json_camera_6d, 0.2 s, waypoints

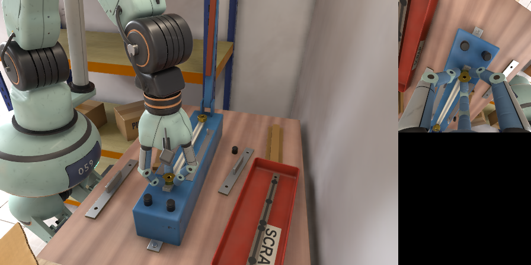R -58 84 516, 0 84 54, -93 -20 31, 19, tips 0 -18 146, 14 9 146, -16 8 147. Base. Camera 453, 1 -84 -54
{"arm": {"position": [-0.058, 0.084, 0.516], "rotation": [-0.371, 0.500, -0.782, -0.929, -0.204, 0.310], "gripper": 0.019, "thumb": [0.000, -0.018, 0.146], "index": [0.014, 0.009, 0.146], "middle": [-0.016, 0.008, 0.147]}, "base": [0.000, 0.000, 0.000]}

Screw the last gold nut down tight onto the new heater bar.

{"arm": {"position": [-0.059, 0.083, 0.516], "rotation": [-0.527, 0.457, -0.717, -0.850, -0.288, 0.441], "gripper": 0.004, "thumb": [0.000, -0.003, 0.139], "index": [-0.003, -0.001, 0.135], "middle": [0.004, -0.003, 0.135]}, "base": [-0.001, 0.000, 0.000]}
